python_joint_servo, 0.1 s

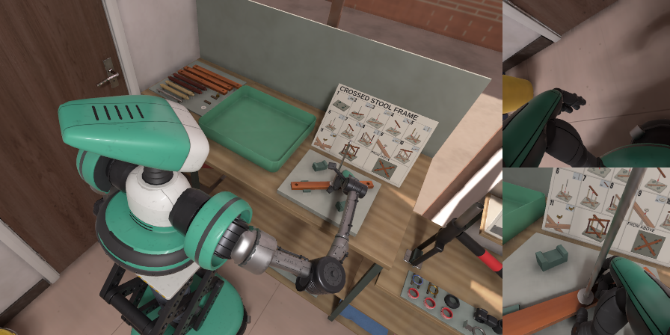R joints 40 61 -29 88 77 -52 20, 598 -344 887, 6 42 -91, 100 -7 3, 23, tips 17 19 107, 17 71 108, 7 43 70, -10 42 60, -22 40 55. L joints -8 10 5 22 12 -19 97, -5 334 321, 5 -47 -88, 40 -80 45, 96, tips 15 12 123, 21 -106 124, 4 -106 125, -13 -107 122, -28 -104 102. Torso joints 233. Base. Camera -243 -449 1829, 57 34 -75, 56 -83 6
right.servo_j([0.705, 1.062, -0.500, 1.530, 1.335, -0.903, 0.356])
right.gripper.move(0.023)
right.move_thumb(0.017, 0.019, 0.107)
right.move_index(0.017, 0.071, 0.108)
right.move_middle(0.007, 0.043, 0.070)
right.move_ring(-0.010, 0.042, 0.060)
right.move_little(-0.022, 0.040, 0.055)
left.servo_j([-0.131, 0.174, 0.079, 0.391, 0.216, -0.337, 1.688])
left.gripper.move(0.096)
left.move_thumb(0.015, 0.012, 0.123)
left.move_index(0.021, -0.106, 0.124)
left.move_middle(0.004, -0.106, 0.125)
left.move_ring(-0.013, -0.107, 0.122)
left.move_little(-0.028, -0.104, 0.102)
torso.move(0.233)
base.move(0.000, 0.000, 0.000)

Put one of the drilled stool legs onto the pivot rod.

right.servo_j([0.706, 1.077, -0.487, 1.528, 1.358, -0.914, 0.341])
right.gripper.move(0.021)
right.move_thumb(0.017, 0.022, 0.106)
right.move_index(0.017, 0.072, 0.108)
right.move_middle(0.007, 0.043, 0.073)
right.move_ring(-0.010, 0.040, 0.064)
right.move_little(-0.021, 0.039, 0.059)
